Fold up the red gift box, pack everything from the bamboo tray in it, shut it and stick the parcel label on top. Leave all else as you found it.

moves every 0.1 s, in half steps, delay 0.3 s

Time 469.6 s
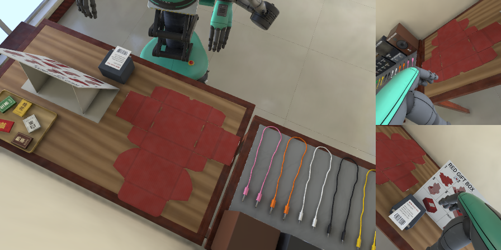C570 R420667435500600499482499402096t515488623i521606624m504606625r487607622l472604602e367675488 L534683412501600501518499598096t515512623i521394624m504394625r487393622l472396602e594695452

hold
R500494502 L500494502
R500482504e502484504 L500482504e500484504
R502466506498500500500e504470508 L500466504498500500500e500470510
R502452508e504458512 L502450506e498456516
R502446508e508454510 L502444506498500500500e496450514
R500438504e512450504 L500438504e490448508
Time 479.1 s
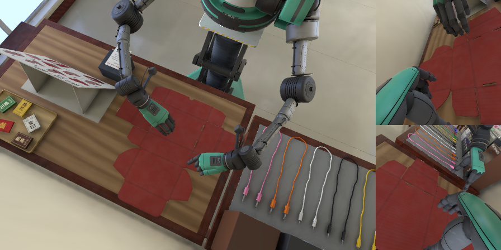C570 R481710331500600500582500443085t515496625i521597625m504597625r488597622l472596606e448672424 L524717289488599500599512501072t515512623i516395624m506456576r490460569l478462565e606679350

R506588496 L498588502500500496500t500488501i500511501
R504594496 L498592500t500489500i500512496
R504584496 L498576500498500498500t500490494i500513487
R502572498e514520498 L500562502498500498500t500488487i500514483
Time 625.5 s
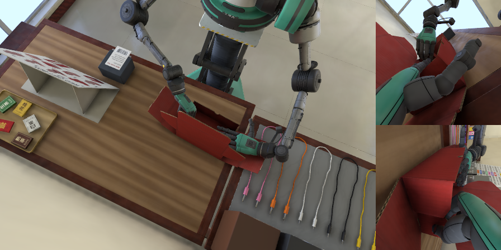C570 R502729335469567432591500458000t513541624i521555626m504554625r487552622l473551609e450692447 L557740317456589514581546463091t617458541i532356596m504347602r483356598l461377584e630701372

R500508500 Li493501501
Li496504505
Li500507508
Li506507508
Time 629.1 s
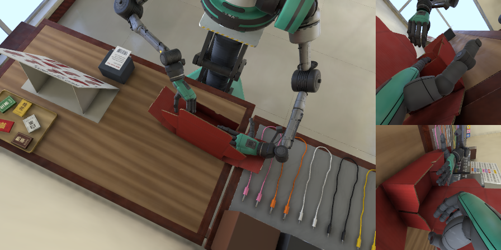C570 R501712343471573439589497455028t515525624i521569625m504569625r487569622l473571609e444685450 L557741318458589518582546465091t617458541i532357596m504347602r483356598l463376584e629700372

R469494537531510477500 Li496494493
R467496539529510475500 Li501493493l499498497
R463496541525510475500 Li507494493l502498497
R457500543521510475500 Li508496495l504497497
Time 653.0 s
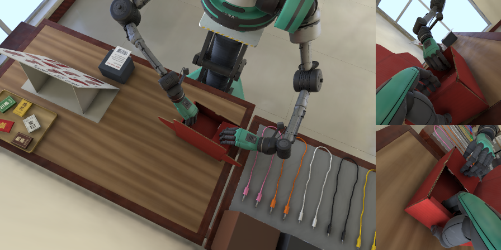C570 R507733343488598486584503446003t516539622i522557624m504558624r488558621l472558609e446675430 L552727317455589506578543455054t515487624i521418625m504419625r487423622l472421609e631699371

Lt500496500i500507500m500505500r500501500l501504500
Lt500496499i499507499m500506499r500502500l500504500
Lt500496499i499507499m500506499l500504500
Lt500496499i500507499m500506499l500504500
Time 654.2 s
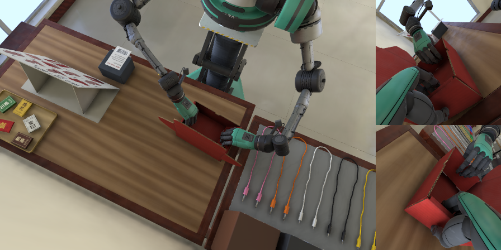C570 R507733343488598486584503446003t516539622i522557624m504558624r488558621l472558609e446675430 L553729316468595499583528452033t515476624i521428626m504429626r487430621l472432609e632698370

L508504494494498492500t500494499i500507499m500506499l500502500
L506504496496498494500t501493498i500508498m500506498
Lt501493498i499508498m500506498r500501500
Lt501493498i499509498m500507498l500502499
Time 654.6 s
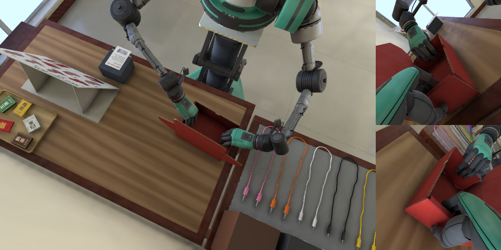C570 R507733343488598486584503446003t516539622i523557624m504558624r488558621l472558609e446675430 L554730315474596495585520451021t516470623i521434625m504434625r487430621l472436610e633697369

L504502496502500500500t501492498l501503499
Lt501491497i500510497m501507498r500501500
Lt501489497i500511497m501508498l500501500
Lt501488497r500501500
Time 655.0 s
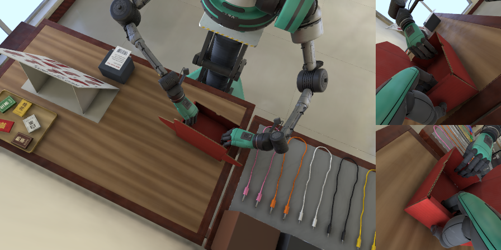C570 R507733343488598486584503446003t517539622i524557624m505558624r488558621l472558610e446675430 L555731315476597493586517451016t516466622i521436625m504435625r487430621l472436610e633696369

L504500496502500502500t501487496i499512497m500509497r500501500
L506500496504500506500t501486495r500502500l500502500
L506500496504500506500t501486495i499513496
L506498496504498506500t502485494i500514495m501510496r500502500
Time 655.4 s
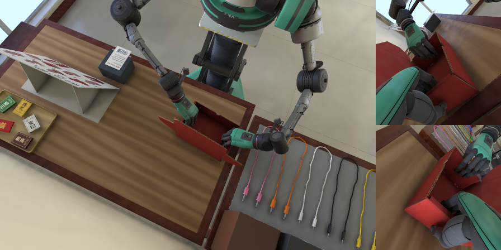C570 R507733343488598486584503446003t517539622i524557624m505558624r488558621l472558610e446675430 L555730315476597494585518451015t516466623i521436625m504435626r487432621l472436609e633696369

L506496496504498506500t502484494r500502500l501503499
Lt502481493i499517495m501512496
L504496496502500504500
Lt502479492i499517494m500512496r500502500
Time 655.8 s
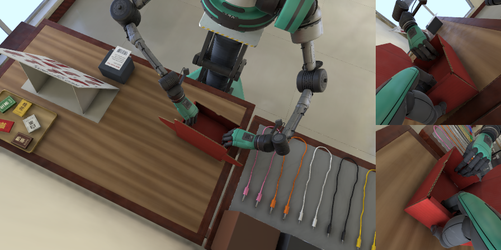C570 R507733343488598486584503446003t517539622i524557624m505558624r488558621l472558610e446675430 L555730315473596496585522451014t516465622i521437625m504436626r487434621l472436610e633697369

Lt502478491i500517494r500502500
Rm500492496r501495498l501499499 Lt502476490i499518493m500513495r500503499
Lt502475489i499518493r500503499
Lt502474488i499519493m500513495
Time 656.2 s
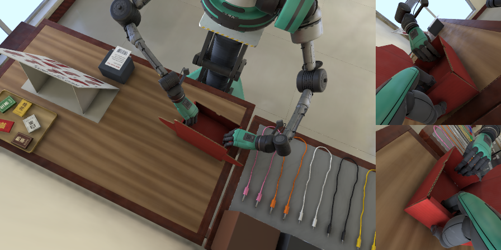C570 R508733343488598486584503446003t517539622i524557624m505558624r488558621l472558610e446675430 L556730315471596497584524451012t516465623i521438626m504437626r487435621l473436609e633697370

Lt503472487
hold
Lt503471486i498517493m501511496r500502500l500503500
Lt503471485i497517492m501512495
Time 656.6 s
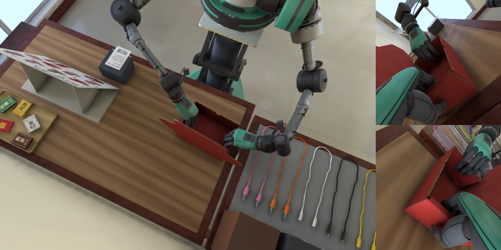C570 R508733343488598486584503446003t517539622i524557624m505558624r488558621l473558609e446675430 L556730315471596497584524451007t516463622i522442625m504441625r487437620l473436609e633697370

Lt503470484i497518492l500504499
L498500500498498496500t503468483i498519491m501513494r501503499l500505499
L498502500494498488500
L496504502490498482500t505467482i500520491
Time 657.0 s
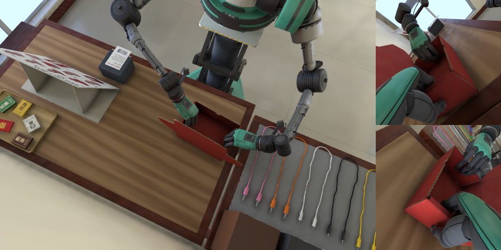C570 R507733343488598486584503446003t517539622i524557624m505558623r488558621l473558609e446675430 L556730315471596497584524451004t515462622i519444625m503442626r487439621l472436609e633697370

L498506502489498480500t504465480r500502500
L498510502489498480500t504464479
L496514502489498478500
L496520502487498478500
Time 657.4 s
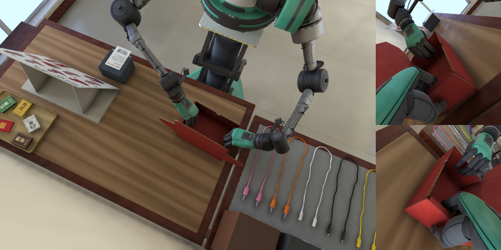C570 R508733343488598486584503446003t517539622i524557624m505558624r488558621l473558609e446675430 L556730315479597492586514451003t516463623i525445625m503444625r488440620l472439609e634696369

L496526502487498476500
L496528500492500482500t505464479i497521490m502513494r500502500
hold
Rt504534480i496480490m500492497l500498500 L500526498t505464480r500503499
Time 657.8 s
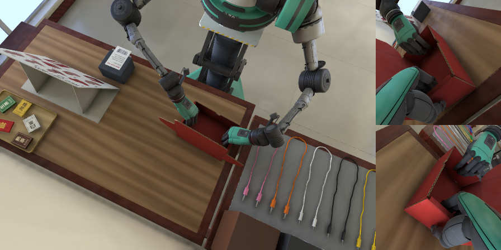C570 R508733343488598486584503446003t516539622i524557624m505558624r488558621l473558609e446675430 L556731315493598483587498451003t515462622i523445625m503443625r488441620l472441608e634694368

hold
hold
L500522496t504475489i500514494m500508497
L500520496t501494498i500503499m500502499r500501500
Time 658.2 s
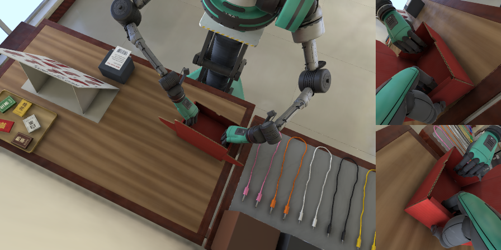C570 R508733343488598486584503446003t516539622i521557624m504558624r488558621l472558609e446675430 L556731315498598480587492451003t515463623i520445624m505444625r488443620l472441608e634694367

L500516496t500501500i500499500m500499500r500499500l500499500
L500514498t500501500i500498500m500498500r500498500l500498500
L500506498t500501500i500498500m500498500r500497500l500497500
L500498498t500502500i500498500m500498500r500497500l500497500
L500494498t500507500i500493500m500492500r500492501l500493500
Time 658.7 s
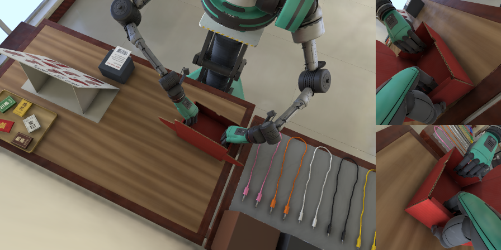C570 R508733343488598486584503447003t515540622i519557624m504558624r488558621l472558609e446675430 L556732315498598480587492451006t514465623i520444625m505443625r488443620l472441608e633694367

L498492498t501512501i500485500m500488500r500488501l500489501
Li501487500l500490501
Li501493501
Ll500497500
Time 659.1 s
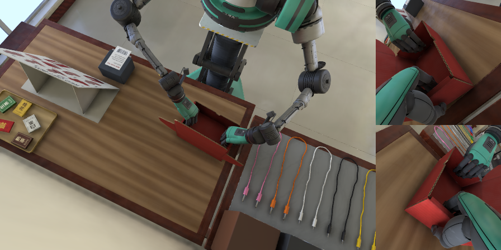C570 R508733343488598486584503447003t516540622i519557624m504558624r488558621l472558609e446675430 L556732315499598481587492451013t514467623i520440625m505439625r488438620l472437608e633694367

hold
Lm499499500
R496514502t502518492i500490496m500496498r500497499l501499500 L500490498506500500500
R496510502t500501500i500499500m500499500r500499500l500500501 L502470494514500504500
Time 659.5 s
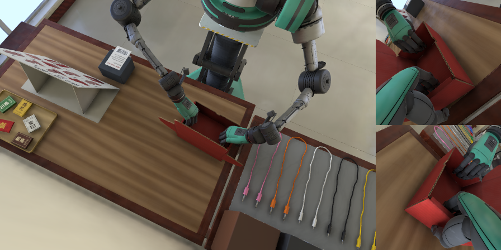C570 R508733343488598486584503447003t516540622i519557624m504558624r488558621l472558609e446675430 L556731315499598481587492451034t515478624i521428626m505429625r488428621l473426609e633694367

R496508502t500499500i500501500m500501500r500501500l500501500 L502452492520500505500
R496506502t500499500i500501500m500502500r500502500l500502500 L500446490522500505500
R496504502t500499500i500502500m500502500r500503500l500503500 L500448492522500505500
R498500502t500498500i500502500m500503500r500503500l500503500 L504452492520500505500
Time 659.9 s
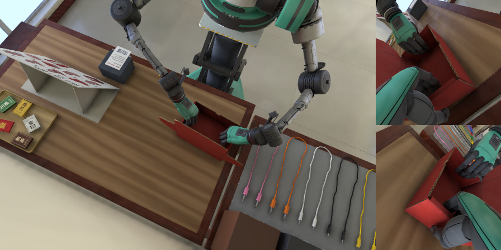C570 R508733343488598486584503447004t515539622i519558624m504559624r488559621l472559610e446675430 L556729315498599485587494451035t515478624i521428626m504428625r488428621l472426609e632693366

R500498502t500488501i500510501m500509501r500509500l501509499 L508462494516500504500
R500496502t500485501i501515500m500512500r500510500l501510499 L512472492510500502500
Rt500488501i501511500m500508500l501509500 L516486490506500502500
R500498500i501503500m500503500l500507500 L518492488
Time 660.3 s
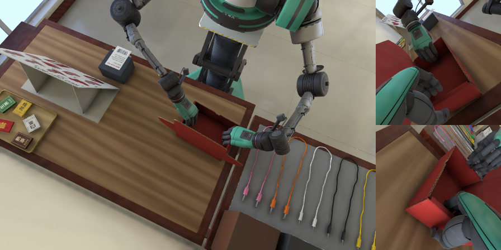C570 R507733343488598487584504446011t515536623i519561625m504562624r488562621l472562610e446675430 L556717314493600501587506451035t515478624i521428626m504428625r488428621l472426609e629690361

Rm500500501 L516498492
hold
hold
hold
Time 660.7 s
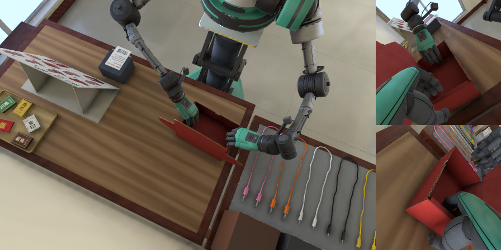C570 R507733344488598487584504446035t515523624i520573625m504572624r488571621l472572609e446674430 L559714312492600504587509452035t515478624i521428626m504428625r488428621l472426609e628688360

hold
hold
R502500502
L500500502
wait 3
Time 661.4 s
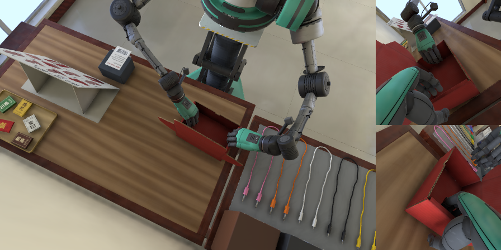C570 R507733344488598487584504446035t515522624i521572625m504572625r488572621l472575609e446674430 L560714311492600504587509451035t515478624i521428626m504428625r488428621l472426609e629688360

R496460498506500488500
R490424496509502478500
R484410496509502474500 L500502500
R482430502509500478500 L500506500500500498500
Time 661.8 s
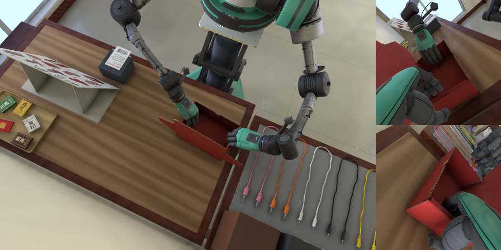C570 R508733344488598488584504446035t515522624i521572625m504572625r488572621l472575609e446674430 L560714312492600504587509452035t515478624i521428626m504428625r488428621l472426609e629688360

R480458507508500484500 L500512500
R482484506506500490500 L498516500
R486508508 L498522500
R490516504500500498500 L500522502
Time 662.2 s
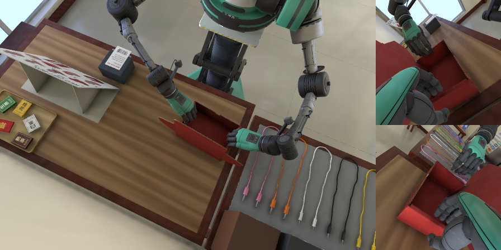C570 R505717344504600494584493446035t515522624i521572625m504572625r488572621l472575609e443671432 L560715312493600504587509451035t515478624i521428626m504428625r488428621l472426609e629688360

R496522504 L500522502
R498526502 L502524500
L502524500m501499502
hold
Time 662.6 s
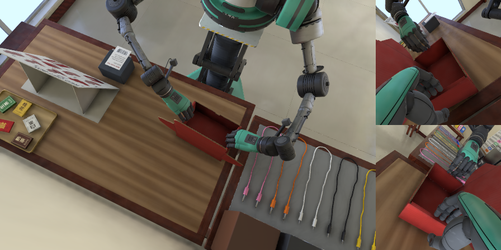C570 R503717345507600495583491446035t515522624i521572625m504572625r488572621l472575609e442671434 L559718312492600504587509452034t515478624i521428626m504429624r488428621l472426609e628689361

R496522502 Lm501499504
Ri501500500m500500502 Li500499500m501498504
Ri501500501m500500503
R496520502 Lm501497504
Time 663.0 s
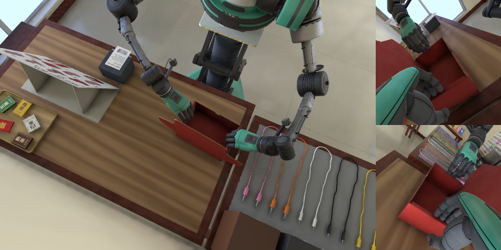C570 R503718345508599493583489446035t515522624i521572625m504572624r488572621l472575609e443672435 L559719312491599504587510452034t515478624i521429625m504429623r488428621l472426609e628690361

R496504502 L502512500
R494488502i500499500m500499503 L500500500m500496505
R490472502504502502500e492478500 L498492502500500494500
R484458502502506502500 L494486506496500496500
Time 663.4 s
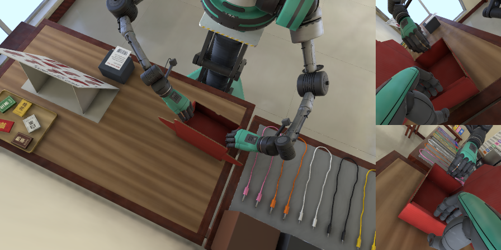C570 R503718345509599493583489446035t515522624i521572626m504572625r488572621l472575609e442672435 L559719312490599504587510452034t515478624i521428625m504430624r488428621l472426609e628690361

R474456505498514500500m500499499 L490486510490498498500m500495502
R464460507496520498500m500500498 L488488514486498500500m500499499
R450464507494528498500 L488496514482500500500m500502497
R442468505494534500500 L488504514480500501500
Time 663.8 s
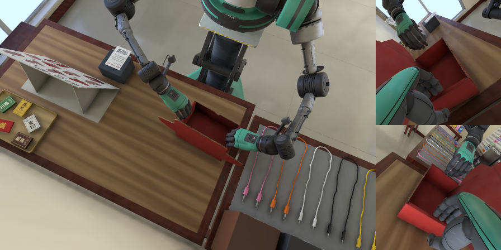C570 R500712346507600495582491443034t515522624i521571626m504571627r488572621l472575609e441669436 L558717312493600503587508452036t515478624i521428625m504426628r488428621l472426609e629689361

R438474506496538500500 L488514512484500500500
R438480506496538500500 L492522510488500500500
R438484508496538500500 L494530506492500500500
R440486508498538502500 L496536504494500500500
